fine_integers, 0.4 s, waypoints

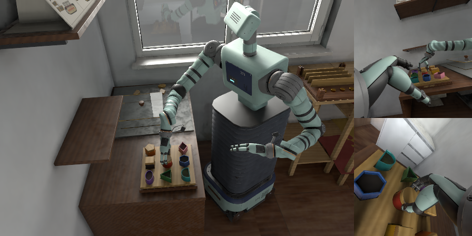R 581 35 76, 0 0 -100, 75 66 0, 41, tips 13 12 104, 20 66 105, 6 67 105. L 308 249 163, 27 -74 -62, -84 14 -53, 81, tips 13 10 103, 18 -89 104, 3 -90 105. Base. Camera 929 795 1005, -38 -68 -63, -85 53 -6
58099,3537,7574,12868,28634,-14,4143,1296,1234,10444,2013,6614,10518,567,6659,10511,30843,24905,16318,14747,-21997,12542,8060,1277,1032,10332,1777,-8903,10426,344,-8953,10525,0,0,0

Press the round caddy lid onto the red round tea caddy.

57994,3367,6574,12886,28693,9,2700,1703,4586,9392,1774,4922,10116,488,4932,10006,30889,24845,16300,14749,-21965,12532,8060,1277,1032,10332,1779,-8900,10427,346,-8949,10526,3,4,-1
